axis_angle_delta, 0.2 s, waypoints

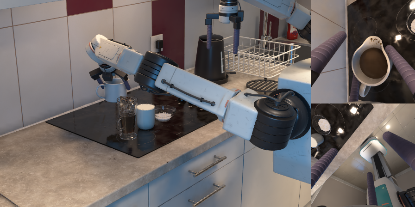R 536 -255 1205, 0 0 -100, 0 -100 0, 116. L 895 -32 1059, 34 -64 -69, -93 -12 -34, 101. Camera -483 1308 1655, 62 -71 -34, -75 -66 -1

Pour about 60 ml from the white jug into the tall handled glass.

right position: -0.1 0.0 0.0; rotation: -0.37 -0.93 0.05 0.1
left position: 0.1 -6.8 -4.4; rotation: 0.03 0.04 1.00 2.9; gripper: 8.9
